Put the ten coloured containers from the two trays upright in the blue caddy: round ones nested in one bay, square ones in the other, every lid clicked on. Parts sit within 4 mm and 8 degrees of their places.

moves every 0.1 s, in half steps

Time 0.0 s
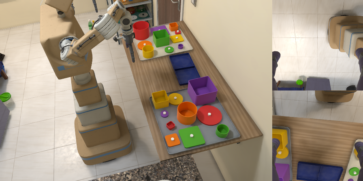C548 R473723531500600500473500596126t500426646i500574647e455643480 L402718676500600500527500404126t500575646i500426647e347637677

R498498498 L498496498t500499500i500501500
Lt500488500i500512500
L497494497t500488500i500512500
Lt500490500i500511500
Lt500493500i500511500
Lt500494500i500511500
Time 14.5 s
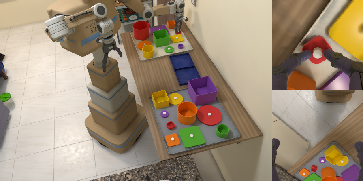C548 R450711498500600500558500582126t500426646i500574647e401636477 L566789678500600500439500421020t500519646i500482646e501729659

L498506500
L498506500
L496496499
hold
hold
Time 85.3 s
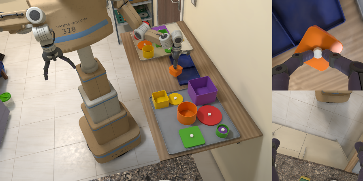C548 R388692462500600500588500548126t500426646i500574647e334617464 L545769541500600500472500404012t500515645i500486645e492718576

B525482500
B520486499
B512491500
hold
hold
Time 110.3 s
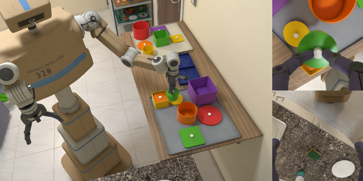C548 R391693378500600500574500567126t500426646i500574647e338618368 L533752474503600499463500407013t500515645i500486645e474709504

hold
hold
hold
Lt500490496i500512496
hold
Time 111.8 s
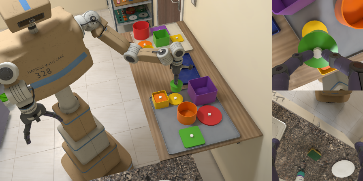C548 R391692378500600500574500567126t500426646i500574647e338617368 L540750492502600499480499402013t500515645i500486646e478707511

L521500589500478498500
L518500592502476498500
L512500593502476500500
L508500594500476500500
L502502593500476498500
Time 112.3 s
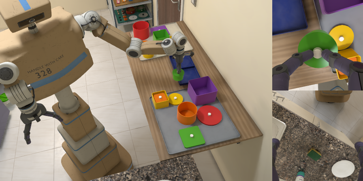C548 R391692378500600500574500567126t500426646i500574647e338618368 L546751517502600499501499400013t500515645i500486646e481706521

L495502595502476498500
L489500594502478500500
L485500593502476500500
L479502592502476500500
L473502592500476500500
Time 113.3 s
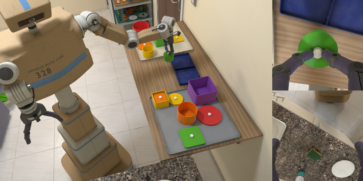C548 R391692378500600500574500567126t500426646i500574647e338618368 L534754566502600500545499411013t500515645i500486646e474707544

L449502581502476500500
L446502578502476500500
L442502577502476500500
L442502575500476500500
L440504575500476500500
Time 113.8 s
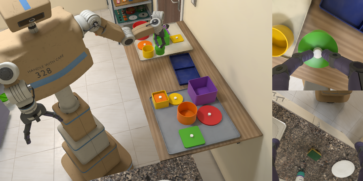C548 R391692378500600500574500567126t500426646i500574647e338618368 L521756586503600501562499422013t500515645i500486646e466708554

L439504570502476502500
L438504568502476502500
L440504565502478500500
L445504555502480500500t500491497i500515494
L454504543502484500500
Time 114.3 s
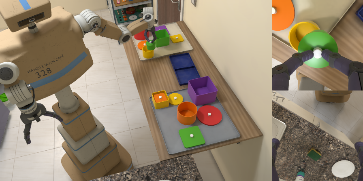C548 R391692378500600500574500567126t500426646i500574647e338618368 L504758606502600501579499439013t500515645i500486646e460708561

L469508530502490500500
L480510518500494502500
hold
L496498501
L496498499502500500500
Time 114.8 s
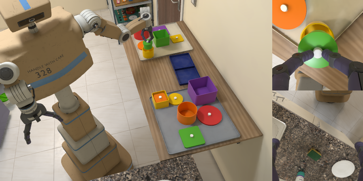C548 R391693378500600500574500567126t500426646i500574647e338618368 L500760610501600502582500443013t500515645i500486646e460708562

hold
hold
L497518503
L497540503
L498550502
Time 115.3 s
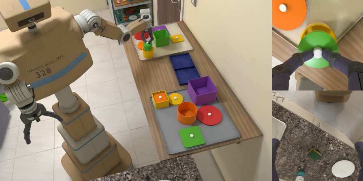C548 R391692378500600500574500567126t500426646i500574647e338618368 L500765611501600502582500443013t500515645i500486646e461708560

L496554499
L496550499
L498542500
L498528500
L498512500500500498500t500493497i500511495
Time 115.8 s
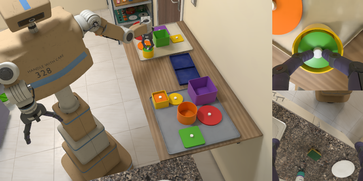C548 R391692378500600500574500567126t500426646i500574647e338618368 L500778611501600502582500443013t500515645i500486646e465708557

Lt500498499i500504499
L496496501t500501500i500499500
L496494501t500503500i500497500
Lt500503500i500497500
hold
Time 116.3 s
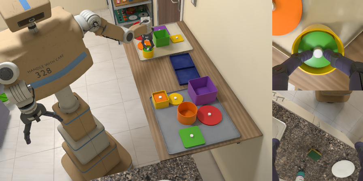C548 R391692378500600500574500567126t500426646i500574647e338618368 L500779611502600502582500443019t500519646i500483646e465708557

Li500498500
Lt500501500i500498500
hold
hold
L496498499i500499500
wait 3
L502472498502500498500
L510450500507498495500
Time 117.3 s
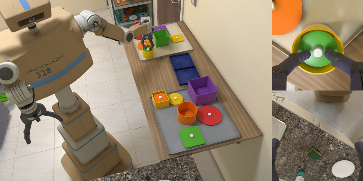C548 R391692378500600500574500567126t500426646i500574647e338618368 L500777611502600503582500443023t500520646i500480646e464708556

L530442503517496487500
L546448504524496483500t500503500i500498500
L551452499527496481500
L547460492524496483500
L536472486520498486500
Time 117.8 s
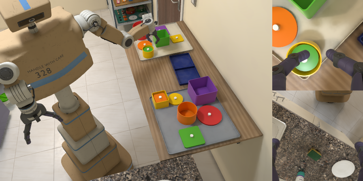C548 R391693378500600500574500567126t500426646i500574647e338618368 L513764611515596524584500446028t500523646i500479646e464712550

L521484480512500490500
L509490486507500495500
hold
hold
hold
hold
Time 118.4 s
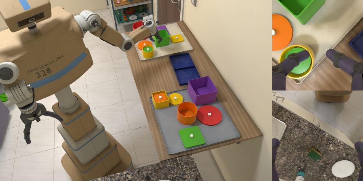C548 R391692378500600500574500567126t500426646i500574647e338618368 L516762608519594530584500446028t500523646i500478646e464714547

Lt500502501i500497501
Lt500515505i500485504
Lt500533505i500466504
Lt500541501i500457500
Lt500533496i500463496
Lt500520495
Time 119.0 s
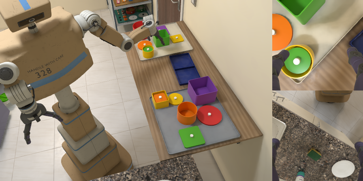C548 R391692378500600500574500567126t500426646i500574647e338618368 L516762608519594529584500446113t500565649i500436649e464714547

Lt500510496
Lt500505498
hold
Lt500500501
Lt500499501 B500502500
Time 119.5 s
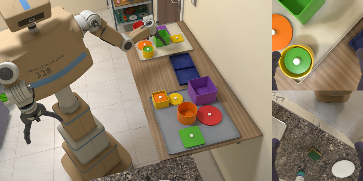C548 R391692378500600500574500567126t500426646i500574647e338618368 L516762608519594529584500446126t500576645i500427647e464714547

B499508500
L498498502 B498517500
B497527500
B496535500
B496542500
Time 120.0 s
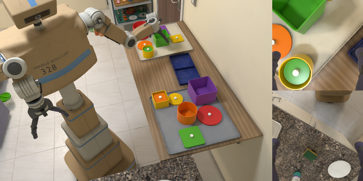C548 R397693386500600500574500567126t500426646i500574647e346618377 L523761616519594530584500446126t500575646i500426647e471714555

B495547500
B495551500
B495553500
B494554500
B494552500
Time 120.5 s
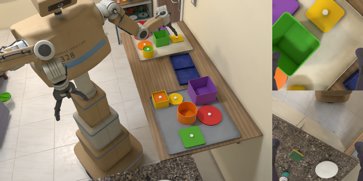C548 R417693407500600500574500567126t500426646i500574647e364618397 L542762637519594530584500446126t500575646i500426647e490714576

B495548500
B496545500
B496537500
B497530500
B498522500
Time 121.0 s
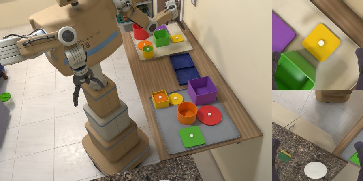C548 R431692422500600500574500567126t500426646i500574647e378618413 L556762653519594529584500446126t500575646i500426647e504715592

B498513500
hold
hold
hold
hold
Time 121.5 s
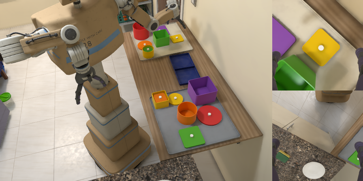C548 R433693425500600500574500567126t500426646i500574647e381618416 L559761656519594530584500446126t500575646i500426647e506715595

hold
hold
hold
hold
hold
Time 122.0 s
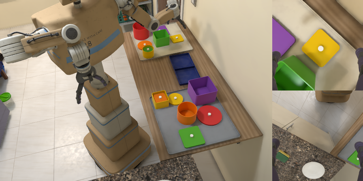C548 R434692426500600500574500567126t500426646i500574647e381618416 L559762656519594529584500446126t500575646i500426647e507714595

hold
L500512500t500491500i500509500
L502526500502500498500t500488500i500512500
L500532498t500490499i500511499
L500532498502498498500t500492499i500510499
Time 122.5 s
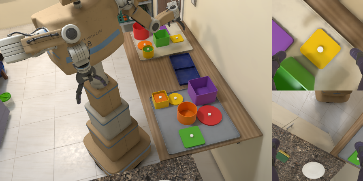C548 R434692426500600500574500567126t500426646i500574647e381618416 L560767656519593530584500446109t500563647i500438647e508715591

L500532498503498497500t500494500i500511500
L500532498503500497500t500494500i500512500
L500532498t500494500i500513499
L500532498504500499500t500493500i500512495
L500532500505500497500t500493500i500513489
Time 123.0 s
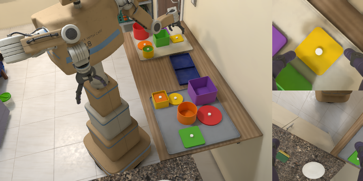C548 R434692426500600500574500567126t500426646i500574647e381618416 L561777656520592532585500447080t500553646i500456645e509715587

L500532498t500492500i500513486
L500530498502500498500t500492497i500511489
L498526500t500491493i500510494
L498514500t500491490i500509498
Lt500488487i500505500
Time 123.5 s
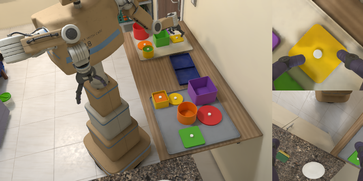C548 R434692426500600500574500567126t500426646i500574647e381618416 L561785656521592534585500447048t500539640i500475631e510715585

Lt500490490i500503500
Lt500492494
Lt500495499i500501500
Lt500495500
Lt500495500
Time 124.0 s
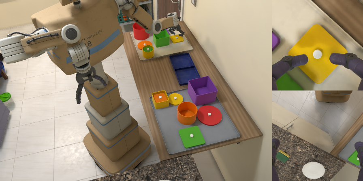C548 R434692426500600500574500567126t500426646i500574647e381618416 L561785656522591534585500447032t500526630i500478631e510715585

Li500502500
L496508501t500499499i500503499
L496524501t500501500i500501500
L498530502t500499499i500504498
L498528502t500499500i500500501
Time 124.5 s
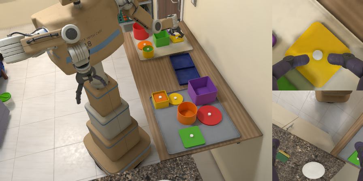C548 R434692426500600500574500567126t500426646i500574647e381618416 L561790656521592534585500447027t500523630i500480630e510715587

L496520501t500498499i500503499
L496510499t500499501i500499501
L496502499t500499501
Li500498501
hold
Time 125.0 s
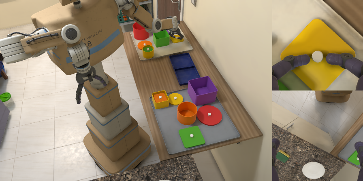C548 R434692426500600500574500567126t500426646i500574647e381618416 L561793656522591534585500447024t500521630i500480630e510714588

Lt500495500i500505500
Li500505500
Lt500495500i500505500
Lt500497500i500505500
Lt500501500i500505500
L498498500t500499498i500505497
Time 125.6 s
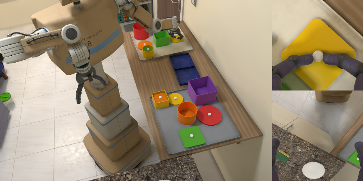C548 R434692426500600500574500567126t500426646i500574647e381618416 L561793656522591534585500447014t500516630i500486631e510714588

Lt500494496i500510494
Lt500489494i500515490
Lt500492496i500511493
Lt500496498i500506497
Lt500497498i500505497
hold
Lt500495498i500508497
hold
L498496502e484510507
Le471516512
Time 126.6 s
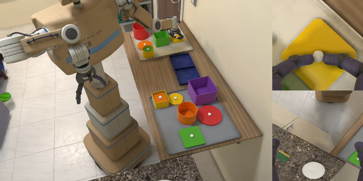C548 R434692426500600500574500567126t500426646i500574647e381618416 L562793656522591534585500447012t500516629i500487630e509715588

Le468516513
L496496499i500508496e470512516
L497478495e472514504
L500452490500502498500e479514491
L505436466500506500500
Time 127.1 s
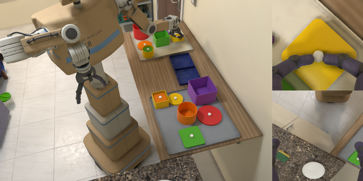C548 R434692426500600500574500567126t500426646i500574647e381618416 L562789655522591534584500446012t500516630i500487630e501719590

L512430437500512500500t500493497i500510495
L515442413500516500500t500492496i500512493
L516454401498518500500t500491495i500513492
L511466394498520500500t500490495i500515491
L508472393500520500500t500489494i500517489
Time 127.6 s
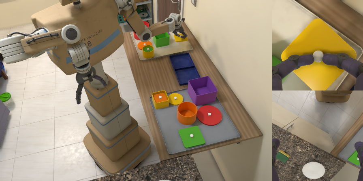C548 R434693426500600500574500567126t500426646i500574647e381618416 L566775632527591531576500435012t500516630i500487630e493725582

L504478392500520500500
L499484395498522500500
L493486392498524500500
L490488391500524500500
L483490392500524500500
